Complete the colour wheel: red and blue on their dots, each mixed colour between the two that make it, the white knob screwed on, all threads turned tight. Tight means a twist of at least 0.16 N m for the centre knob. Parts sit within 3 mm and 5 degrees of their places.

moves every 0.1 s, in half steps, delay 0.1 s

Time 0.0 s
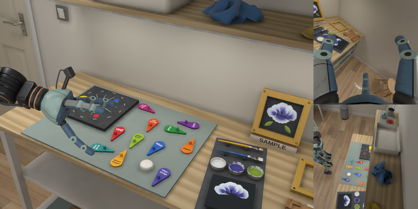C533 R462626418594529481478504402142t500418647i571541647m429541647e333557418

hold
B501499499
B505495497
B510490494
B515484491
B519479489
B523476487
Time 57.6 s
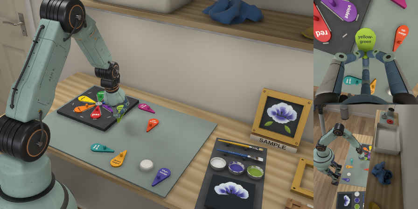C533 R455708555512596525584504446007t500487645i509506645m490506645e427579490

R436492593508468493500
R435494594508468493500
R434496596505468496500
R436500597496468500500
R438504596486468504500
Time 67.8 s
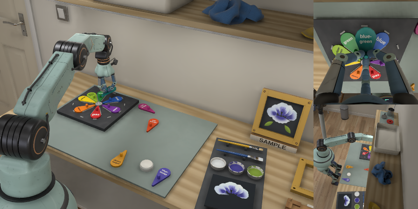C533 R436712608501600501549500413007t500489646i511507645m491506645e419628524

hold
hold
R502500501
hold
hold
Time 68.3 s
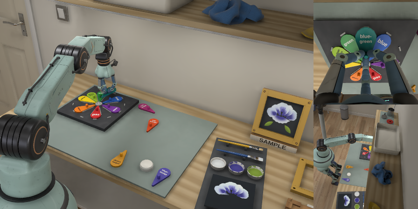C533 R436713608501600501549500413007t500489646i511507645m491506645e419631524

hold
R498514499503500499500
R498526499504500497500
R500526500504500497500
R500522500504500497500
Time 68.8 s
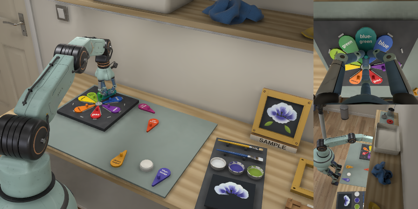C533 R436717608502600503549501413007t500489646i511507645m491506645e419630524

R500516500
R498510499500500500500
R497506494499500502500
R494502490496500503500
R495504493495500502500
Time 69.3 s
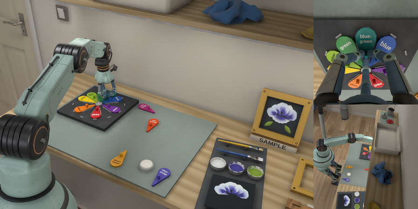C533 R435720608503600503549502413007t500489645i511507645m491505645e419630524

R498506499494500503500
hold
R502502501496500503500
hold
hold
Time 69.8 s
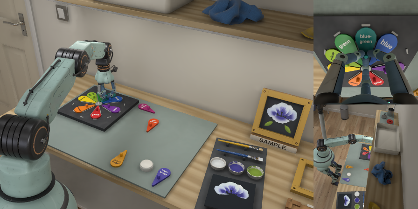C533 R435721607500600499549499413007t500489645i511507645m491505645e419635525

hold
Rt500504499i496497498m504497498
R500500500t500501500i499500500m501500500
R500498500t500498500i502501500m498501500
R500494500t500496500i504502500m497502500
R500482500t500489500i510505500m490506500
R501472498t500481500i516509500m483510500
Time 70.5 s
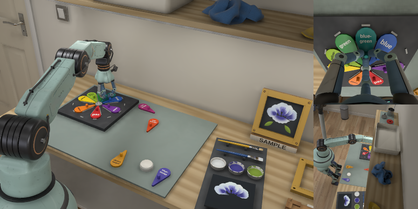C533 R435719607500600499549499413013t500486646i513508646m488507646e419635525

R509470491507500499500i513507501m485508501
R518472485515500497500
R527474471526498494500
R536478463534498491500
R548480449539498487500t500500501
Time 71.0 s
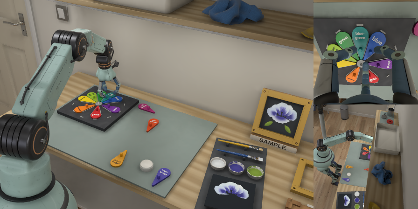C533 R440712603503599514550510414047t500468646i527516647m472516646e421616519

R556488439538496484500
R568490430528496486500
R578494424514496487500
R583500422501498489500
R585504423493498492500
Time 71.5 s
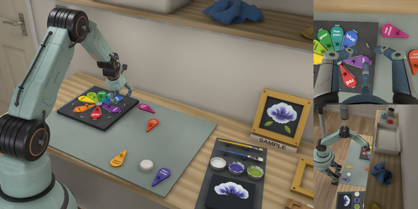C533 R458709585514591538556525421048t500468647i528516647m472516647e427592503

R584506425488496493500
R587510424483496498500
R585514428472496510500
R582518433462496520500
R569522444462496525500
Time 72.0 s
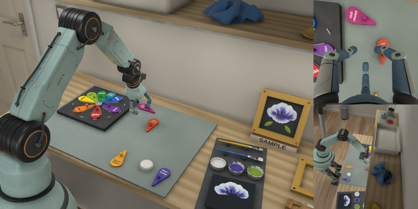C533 R481711564511597522558512420048t500468647i528516647m472516647e438590496

R552524460470496522500
R533524473482498515500
R521524482491500509500
R510518490
R504512497
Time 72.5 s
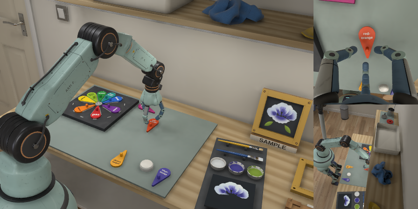C533 R492718555495600502559505419048t500468647i528516647m472516647e450602498

R500506500
hold
hold
hold
R500512500500496500500t500513500i489494500m510494500
R500522500500494500500
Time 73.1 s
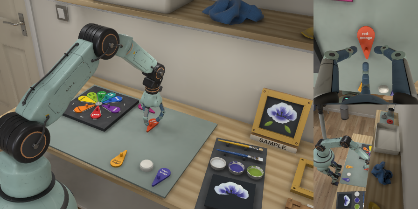C533 R492719554496600502559505419048t500468647i528516647m472516647e451603499

R502526501500494500500t500513500i489494500m511494500
R500524500t500509500i489494500m511494500
R500516500i495497500m507497500
R500510500t500506500i495497500m505497500
Rt500504498i496498498m503498498
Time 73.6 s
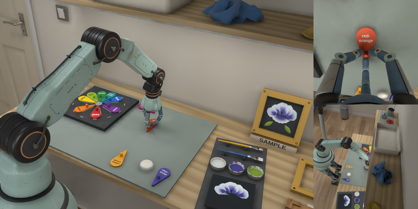C533 R492725554495600502562505422014t500485647i513508647m486508647e452607500

Rt500506497i492495496m507496496
Rt500506497m507496496
Rt500506497i492495496m507496496
Rt500508497i490494495m509495496
hold
R499498502i491494495
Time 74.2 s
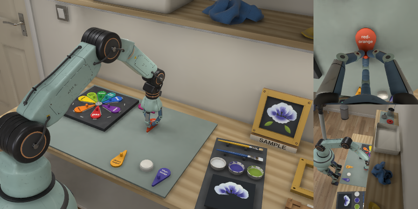C533 R492725554495600502562505422007t500488646i510506646m490506646e452607500

R499484502t500507497m508495496
R497470501500496500500t500505497i493495496m506496496
R485464503503482495500t500504498i494496497m505497497
R471466507508464489500i495497498m504498498
R458470511514446483500t500504498
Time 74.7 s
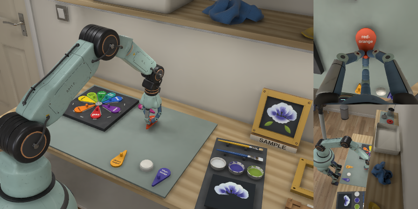C533 R491720555497600503567504426007t500488646i510506646m489506646e450603499

R449474513518436476500
R444476515517430473500i495496497
R439480517515426472500
R438484518510428473500m504498498
R435484519504426475500
